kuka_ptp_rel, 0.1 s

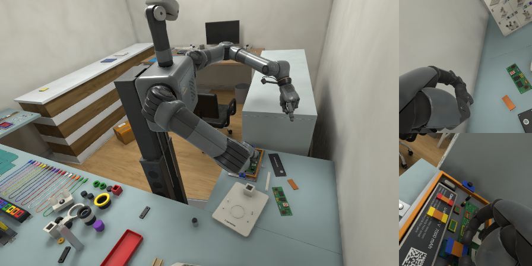R joints 61 31 -115 95 0 -21 75, 388 69 28, 0 0 -100, 38 92 0, 5, tips 17 31 108, 25 61 109, 6 45 63, -14 42 56. L joints 55 75 -59 115 96 -45 -22, 563 149 315, 8 -4 -100, -39 92 -7, 0, tips 35 -77 94, 30 -110 121, 6 -40 64, -13 -37 59. Torso joints 791. Base. Camera 386 -788 877, -24 78 -58, 97 20 -12

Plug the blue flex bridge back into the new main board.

R: PTP_REL {A1 0.53, A2 -0.37, A3 -0.45, A4 0.01, A5 0.83, A6 -0.41, A7 0.08}
R: GRIP(0.0)
